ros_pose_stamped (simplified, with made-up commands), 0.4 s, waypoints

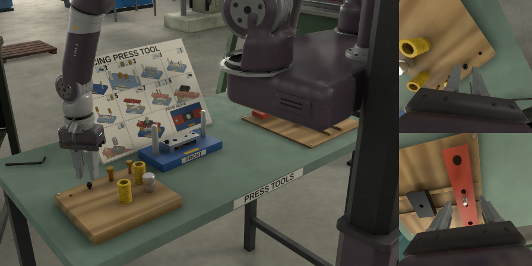R 451 -406 43, 0 0 -100, 100 -7 0, 64. L 441 355 45, -1 0 -100, 83 56 -1, 25. Base. Camera -466 813 594, 67 -61 -42, -68 -73 -2
right_pose: {position: {x: 0.4512, y: -0.4057, z: 0.0428}, orientation: {x: -0.733, y: -0.681, z: -0.002, w: 0.000}}
right_gripper: {position: 0.0639}
left_pose: {position: {x: 0.4414, y: 0.3548, z: 0.0446}, orientation: {x: -0.468, y: -0.884, z: 0.004, w: 0.002}}
left_gripper: {position: 0.0253}
base: {forward: 0.0000, left: 0.0000, turn_left: 0.000}

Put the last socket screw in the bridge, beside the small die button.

right_pose: {position: {x: 0.4512, y: -0.4055, z: 0.0429}, orientation: {x: -0.733, y: -0.681, z: -0.002, w: 0.000}}
left_pose: {position: {x: 0.4420, y: 0.3541, z: 0.0193}, orientation: {x: -0.468, y: -0.884, z: 0.004, w: 0.002}}
base: {forward: 0.0001, left: 0.0000, turn_left: 0.000}
